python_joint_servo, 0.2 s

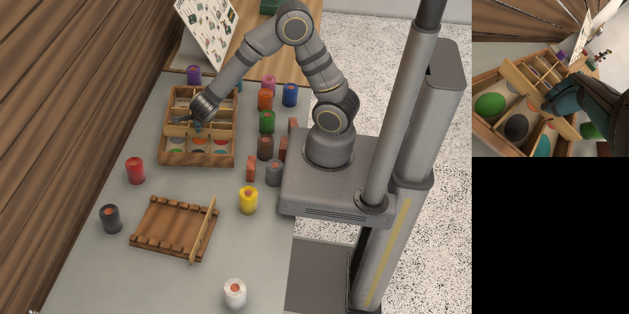R joints 17 24 29 121 112 -56 -42, 452 -48 887, 9 -2 -100, 21 -98 4, 1, tips 13 32 104, 18 46 105, 4 45 105. Torso joints 541. Base. Camera 137 1010 1878, 13 -69 -71, -98 -19 0
arm.servo_j([0.294, 0.422, 0.499, 2.106, 1.954, -0.978, -0.731])
arm.gripper.move(0.001)
arm.move_thumb(0.013, 0.032, 0.104)
arm.move_index(0.018, 0.046, 0.105)
arm.move_middle(0.004, 0.045, 0.105)
torso.move(0.541)
base.move(0.000, 0.000, 0.000)

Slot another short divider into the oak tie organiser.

arm.servo_j([0.288, 0.457, 0.499, 2.068, 1.975, -1.013, -0.775])
arm.gripper.move(0.000)
arm.move_thumb(0.013, 0.041, 0.101)
arm.move_index(0.017, 0.041, 0.104)
arm.move_middle(0.004, 0.040, 0.103)
